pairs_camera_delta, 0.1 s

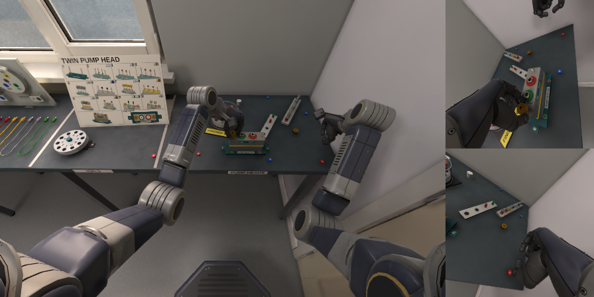R 363 -36 670, -1 62 78, 24 -76 61, 5, tips 17 32 107, 18 62 108, 6 43 74, -9 40 66, -21 39 59. L 40 -62 724, 0 62 78, -78 49 -39, 21, tips 16 -28 124, 24 -64 125, 6 -64 125, -9 -40 59, -21 -40 54. Base. Head 0 52. Camera 635, 0 -61 -79

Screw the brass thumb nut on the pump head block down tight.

R: position x=+0 y=+0 z=-1 grip=-1 thumb thumb_x=+0 thumb_y=+1 thumb_z=-1 index index_x=+0 index_y=+0 index_z=+0 middle middle_x=+0 middle_y=+0 middle_z=+0 little little_x=+0 little_y=+0 little_z=+0 | L: position x=+1 y=+1 z=+0 rotation rx=-0.1 ry=-14.9 rz=-18.2 grip=+2 thumb thumb_x=+0 thumb_y=+0 thumb_z=+0 index index_x=+0 index_y=-1 index_z=+0 middle middle_x=+0 middle_y=-1 middle_z=+0 ring ring_x=+0 ring_y=+0 ring_z=+0 little little_x=+0 little_y=+0 little_z=+0 | base forward=+0 left=+0 turn_left=+0.0
